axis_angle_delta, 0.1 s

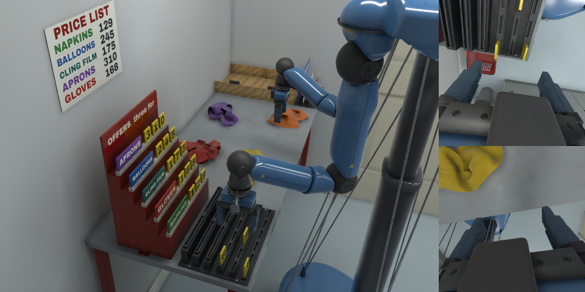R 371 -342 212, 0 0 -100, 0 -100 0, 94. L 337 364 200, 1 0 -100, -100 0 -1, 94. Base. Camera 66 1286 1097, 28 -79 -54, -94 -34 1

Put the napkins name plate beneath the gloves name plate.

done
